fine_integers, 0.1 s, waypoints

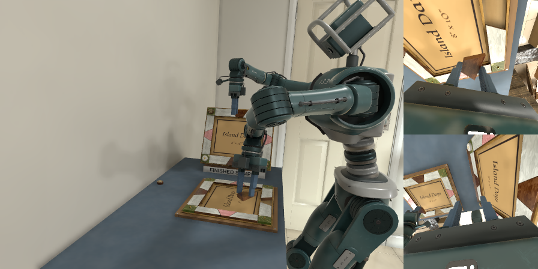R 458 -167 308, 0 0 -100, -1 -100 0, 44. L 353 206 76, 6 26 -96, -87 49 8, 39. Base. Camera 278 1117 430, 25 -95 -18, -97 -26 4
45777,-16658,30763,31415,-92,-22,4401,35307,20551,7568,-14676,25557,2953,3884,0,0,0

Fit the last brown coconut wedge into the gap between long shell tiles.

45688,-16659,30728,31398,-97,-10,4401,29856,14713,6440,-19689,22623,3660,2985,-35,16,-4
